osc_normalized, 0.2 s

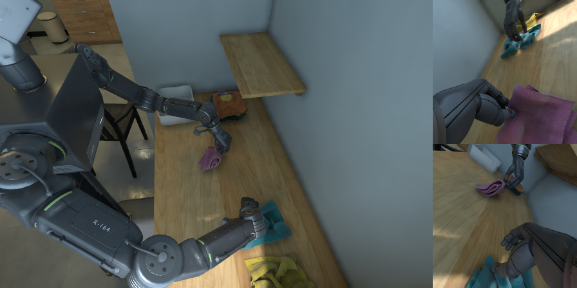R 570 -181 72, 0 0 -100, 28 96 0, 34, tips 13 16 104, 18 63 105, 3 63 105, -10 63 102, -23 64 92. L 526 105 89, -6 4 -100, -76 64 7, 0, tips 17 -31 105, 19 -46 107, 5 -41 105, -11 -38 102, -23 -40 92. Base. Camera 417 -461 864, 9 62 -78, 99 -13 2

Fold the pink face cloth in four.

[0.000, 0.000, 0.000, 0.000, 0.000, 0.000, 0.17, 0.000, 0.000, 0.000, 0.000, 0.000, 0.000, 0.000, 0.000, 0.000, 0.000, 0.000, 0.000, 0.000, 0.000, 0.000, 0.082, -0.059, -0.090, 0.021, 0.022, -0.004, 1.00, 0.000, 0.000, 0.000, 0.000, 0.000, 0.000, 0.000, 0.000, 0.000, 0.000, 0.000, 0.000, 0.000, 0.000, 0.000, 0.000, 0.000, 0.000]
